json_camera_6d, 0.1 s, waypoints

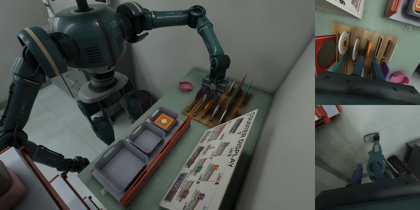R -415 386 965, 26 39 88, -72 -54 45, 30. L 281 -36 813, 3 70 71, -79 -42 45, 24. Base. Camera 1509, -3 -70 -71
{"right": {"position": [-0.415, 0.386, 0.965], "rotation": [-0.648, 0.748, -0.144, -0.717, -0.535, 0.446], "gripper": 0.030}, "left": {"position": [0.281, -0.036, 0.813], "rotation": [-0.613, 0.577, -0.539, -0.789, -0.417, 0.450], "gripper": 0.024}, "base": [0.000, 0.000, 0.000]}

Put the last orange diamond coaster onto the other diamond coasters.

{"right": {"position": [-0.415, 0.386, 0.965], "rotation": [-0.648, 0.748, -0.143, -0.717, -0.536, 0.446], "gripper": 0.030}, "left": {"position": [0.280, -0.013, 0.835], "rotation": [-0.611, 0.577, -0.541, -0.791, -0.416, 0.449], "gripper": 0.024}, "base": [0.000, 0.000, -0.001]}
